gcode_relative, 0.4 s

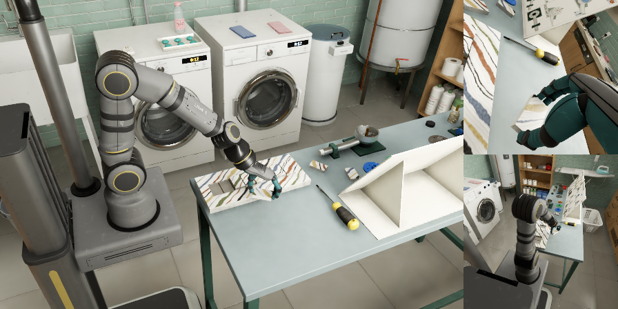R 421 -86 73, -1 0 -100, 82 -58 0, 52, tips 13 7 104, 17 71 106, 4 71 105. Base. Camera 58 -805 823, 28 74 -61, 94 -35 -1

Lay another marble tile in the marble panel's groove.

G91 G1 X-10.5 Y17.4 Z1.0 A-0.2 B0.2 C19.6 S36.8
M100 (thumb) -1.5 0.5 0.9
